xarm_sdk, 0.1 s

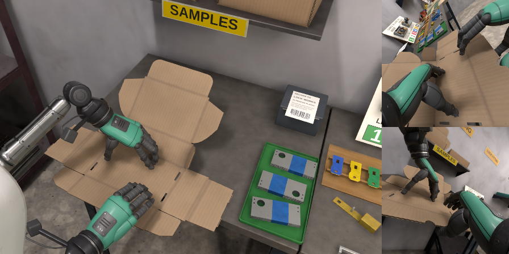R 411 55 867, 71 1 -70, 68 -27 69, 61, tips 15 8 124, 21 84 125, 4 84 125, -12 85 122, -28 87 109. L 518 122 865, 1 0 -100, -26 96 0, 96, tips 15 12 123, 21 -104 125, 5 -106 124, -12 -107 122, -28 -104 102. Base. Camera 80 -227 1549, 64 27 -71, 42 -91 3
right.set_servo_cartesian([410.7, 55.1, 867.3, 135.6, -11.5, 79.5])
right.set_gripper_position(543)
right.move_thumb(14.8, 7.9, 124.3)
right.move_index(21.2, 84.3, 125.4)
right.move_middle(3.8, 84.1, 125.5)
right.move_ring(-12.4, 84.8, 121.7)
right.move_little(-28.0, 87.1, 108.8)
left.set_servo_cartesian([517.8, 121.9, 865.3, -179.7, 0.3, -164.7])
left.set_gripper_position(850)
left.move_thumb(14.8, 12.2, 122.8)
left.move_index(21.2, -104.0, 124.8)
left.move_middle(4.8, -106.5, 123.7)
left.move_ring(-12.4, -106.9, 121.5)
left.move_little(-28.1, -104.4, 102.2)
base.move(0.0, 0.0, 0.0)

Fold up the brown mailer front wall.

right.set_servo_cartesian([418.0, 54.8, 894.0, 135.8, -11.5, 79.5])
right.set_gripper_position(533)
right.move_thumb(15.2, 9.2, 124.4)
right.move_index(21.2, 84.5, 125.4)
right.move_middle(3.9, 84.0, 125.5)
right.move_ring(-12.4, 84.4, 121.7)
left.set_servo_cartesian([517.4, 122.5, 855.7, -181.5, -0.3, -164.5])
left.move_thumb(15.1, 12.0, 123.1)
left.move_index(21.3, -105.7, 124.6)
left.move_middle(4.3, -106.8, 125.0)
left.move_ring(-12.5, -106.9, 121.5)
base.move(0.1, -0.1, 0.0)
